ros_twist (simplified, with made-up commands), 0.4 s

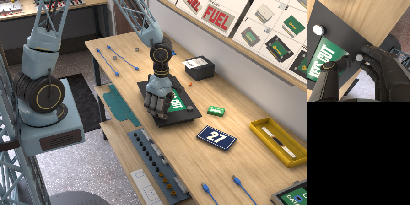R 508 -32 80, 1 0 -100, -87 -49 -1, 21, tips 0 -21 175, 30 15 177, 0 23 179, -30 15 177. Camera 98 -1019 869, 29 77 -57, 93 -37 -2

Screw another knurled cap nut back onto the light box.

twist: {linear: {x: 0.000, y: 0.000, z: -0.001}, angular: {x: 0.00, y: 0.00, z: 0.58}}
gripper: {position: 0.024}
thumb: {thumb_x: 0.000, thumb_y: -0.008, thumb_z: 0.000}
index: {index_x: 0.000, index_y: 0.006, index_z: 0.000}
middle: {middle_x: 0.000, middle_y: 0.020, middle_z: 0.004}
ring: {ring_x: 0.000, ring_y: 0.006, ring_z: -0.001}
